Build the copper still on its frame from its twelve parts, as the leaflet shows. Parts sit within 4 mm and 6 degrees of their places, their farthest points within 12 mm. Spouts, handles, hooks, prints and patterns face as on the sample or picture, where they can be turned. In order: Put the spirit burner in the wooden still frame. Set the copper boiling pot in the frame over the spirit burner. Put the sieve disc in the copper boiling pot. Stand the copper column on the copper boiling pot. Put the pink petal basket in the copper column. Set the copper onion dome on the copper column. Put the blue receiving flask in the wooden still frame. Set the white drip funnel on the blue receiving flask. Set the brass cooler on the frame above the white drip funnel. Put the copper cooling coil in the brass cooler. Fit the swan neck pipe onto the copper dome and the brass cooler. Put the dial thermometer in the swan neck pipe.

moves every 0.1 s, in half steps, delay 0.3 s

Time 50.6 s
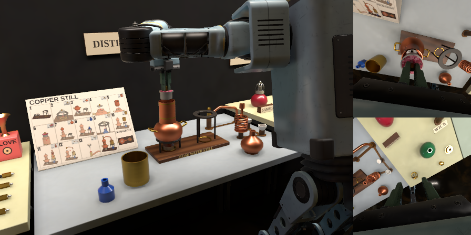C518 R652535577500600499599501514050e716505542 L486557520499600500589501546011e472507445

L500542500
L500542500
L500538500
L500532500
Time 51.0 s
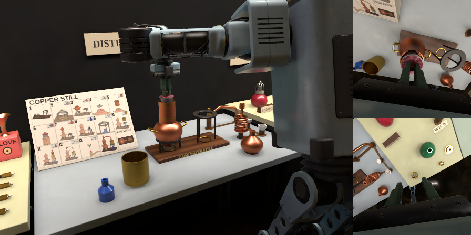C518 R652535577500600499599501514050e716505542 L486565520499600500589501546011e472507445

L500524500
L500516500
L500508500
hold
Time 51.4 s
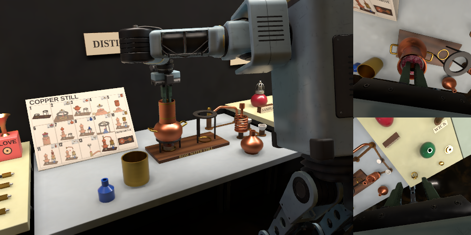C518 R652535577500600499599501514050e716505542 L486572520499600500589501546011e472508445

hold
L500502500500500500511
hold
hold
hold
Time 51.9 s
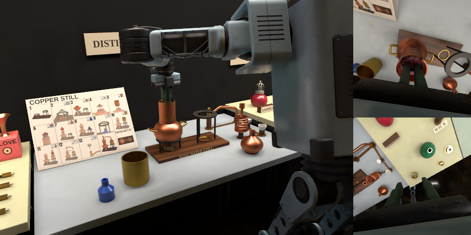C518 R652535577500600499599501514050e716505542 L486573520499600500589501546013e472508446

hold
hold
L500488500
L502474499
L504458499
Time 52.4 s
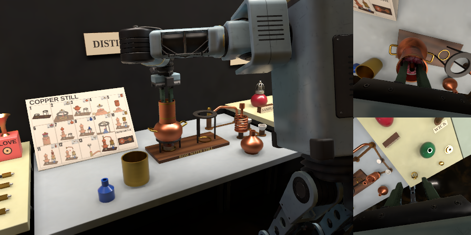C518 R652535577500600499599501514050e716505542 L486573520499600500589501546022e472508446

L516450501
L544456500
L572466500500500500528
L589482500
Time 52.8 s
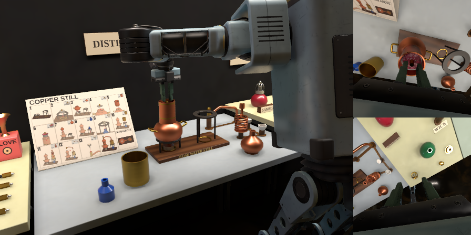C518 R652535577500600499599501514050e716505542 L488565520499600500589501546022e472507445

L598496499
L601510497e502508550
L600520495
L597530495
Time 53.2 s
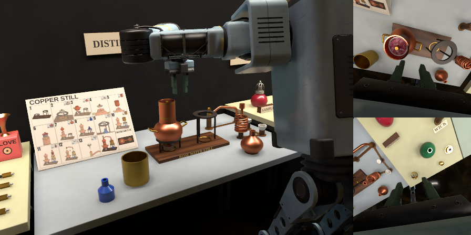C518 R652535577500600499599501514050e716505542 L506560520499600500589501547050e472509452

L596540493
L592546491
L589548490
L590548492
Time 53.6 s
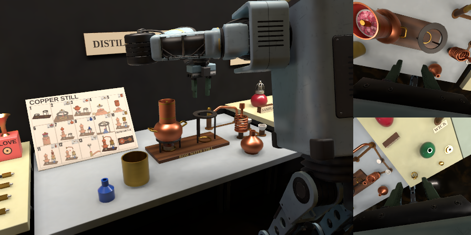C518 R652535577500600499599500514050e716505543 L528567519499600501588501547050e473512465

L592546491
L592544491
L592542491e553542580
L590544492e560544577
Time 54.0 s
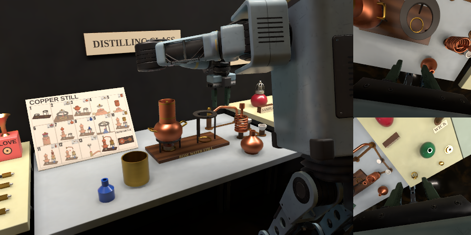C518 R652535577500600499599500514050e716505543 L548577518499600501588501547050e480521482

L589546493e566548568
L577552491499498498500e562552552
L560552494e552546534
L536544496e532534517
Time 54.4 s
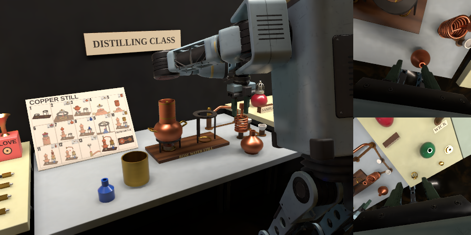C518 R652535577500600499599500514050e716505542 L568587516499600501588500547050e493532499

L516528498
L504516499
hold
hold
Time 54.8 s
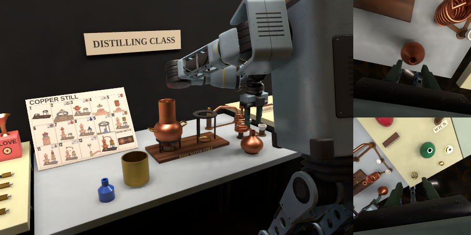C518 R652534577500600500599501514050e716505542 L577596515500600500588500547050e501539504

hold
L498508501500502500500
L498520504
L500534503
L500542503
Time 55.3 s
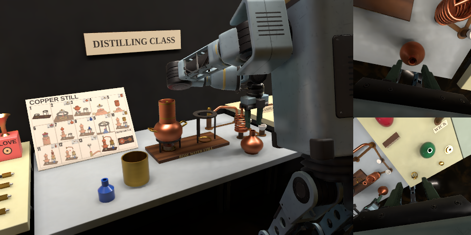C518 R652535577500600499599501514050e716505542 L577598515500600500588500547050e501540504

L500536500
L500526500
L500512500
L500504500
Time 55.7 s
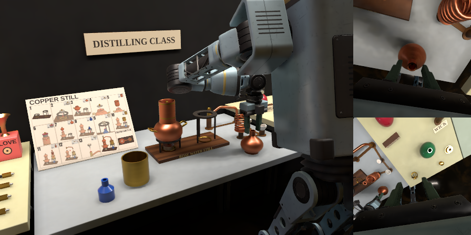C518 R652535577500600499599501514050e716505542 L576606516500600500588500547050e501543502

hold
L500500500501500502460
L500500500501500502460
L500500500500500500460
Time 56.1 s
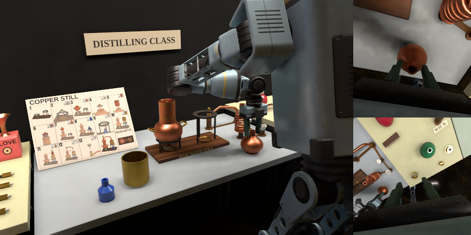C518 R652535577500600499599501514050e716505542 L576607516500600500589500547050e501544502

L500500500500500500473
hold
hold
L500486500
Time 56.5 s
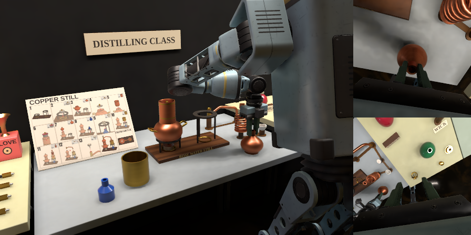C518 R652535577500600499599501514050e716505542 L576607516499600501588500547024e502544502

L496468501
L485442503e481464504
L474420504e470448499
L456410507e458440486
L441410508e449438473
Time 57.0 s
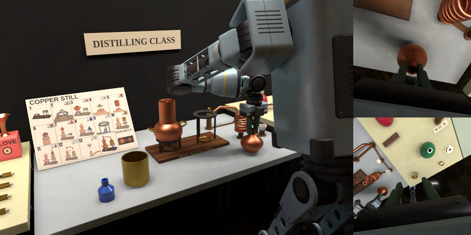C518 R652535577500600499599501514050e716505542 L576603516499600501589500547024e500541503

L433414509e445438461
L430416508e445438451
L427418511e449440443
L424422510e453446438
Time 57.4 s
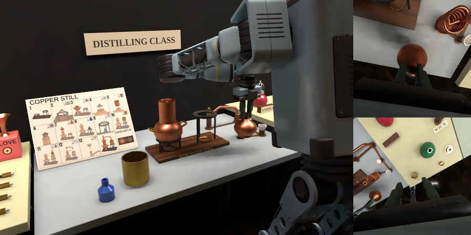C518 R652535577499600499599501514050e716505542 L565583517499600501588500547024e489527497

L421426510e459452433
L419428511e463458431
L414430510e468462427
L413436508e474470430
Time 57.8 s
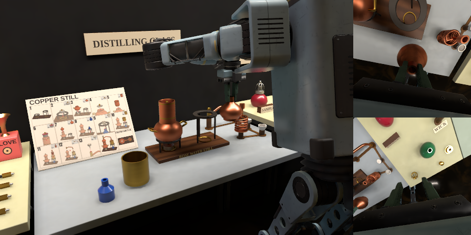C518 R652535577499600499599501514050e716505542 L549566519499600501588500547024e479515483

L407440508
L403448505
L399458503
L397464500
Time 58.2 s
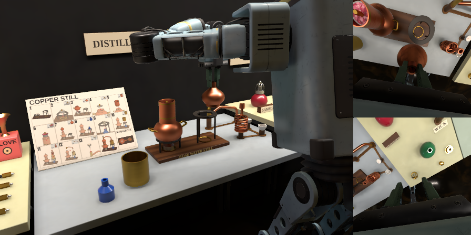C518 R652535577499600499599501514050e716505542 L530551521500600501588500547024e474508467

L394472500
L396480499
L403496498
L418512499
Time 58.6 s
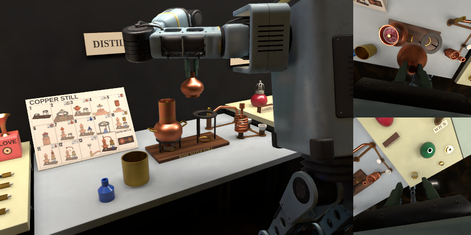C518 R652535577499600499599501514050e716505543 L507542521500600500588500547024e472506454

L448522500
L477526499
L496516501
L500504500
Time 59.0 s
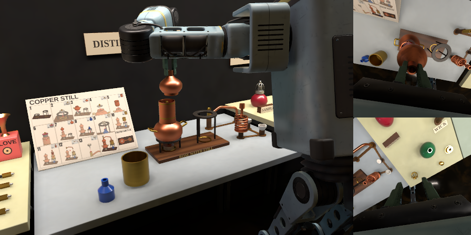C518 R652535577499600499599501514050e716505543 L488542520499600500588500547024e472506447

hold
hold
L502506499
L502512499
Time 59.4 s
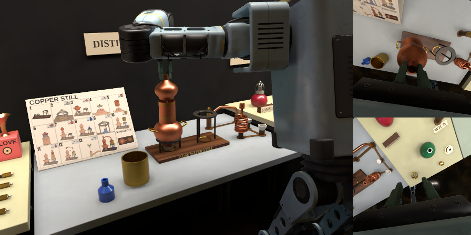C518 R652535577500600499599501514050e716505543 L486545520499600500588501547024e472506446

L502516499
L500518500
L500518500
L500518500
L502518499
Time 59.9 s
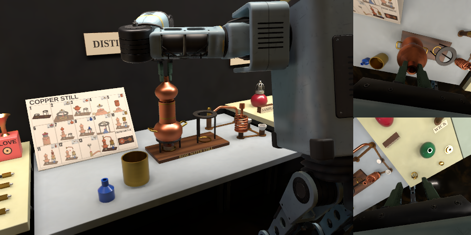C518 R652535577500600499599501514050e716505543 L486548520499600500588501547024e472506446

L502518499
hold
hold
hold
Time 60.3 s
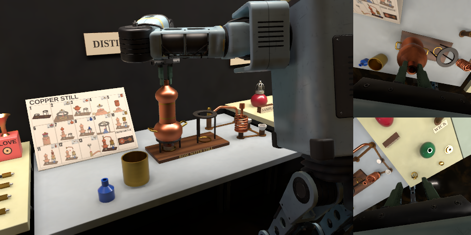C518 R652535577499600499599501514050e716505542 L486551520499600500588501547024e472506445

hold
L502510499
L500504500
hold
L502504499500500500518
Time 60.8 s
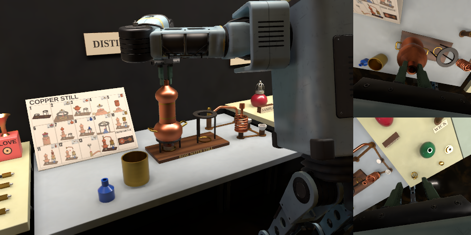C518 R652535577499600499599501514050e716505543 L486551520499600500588501547024e472506445

hold
hold
hold
hold
